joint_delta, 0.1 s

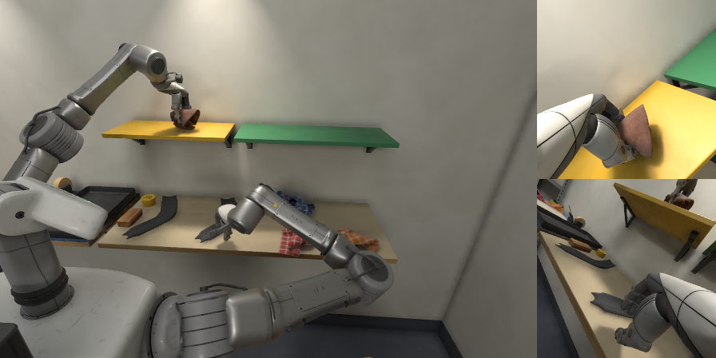R joints 45 72 -22 132 -117 65 -142, 523 -174 63, 30 16 -94, 82 46 34, 31, tips 15 27 134, 24 74 135, 6 75 135, -11 75 131. L joints 119 31 -59 35 -103 87 -158, 744 4 393, 9 -1 -100, -98 15 -9, 17, tips 16 -33 135, 25 -67 136, 6 -65 136, -12 -60 131. Torso joints 502. Base. Camera -238 -360 622, 91 4 -42, 5 -100 2

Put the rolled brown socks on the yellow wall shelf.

Rt499500500i500500500m500500500 L501490500477508518487485t500496499i500502500m500501500r500500500 B500500500
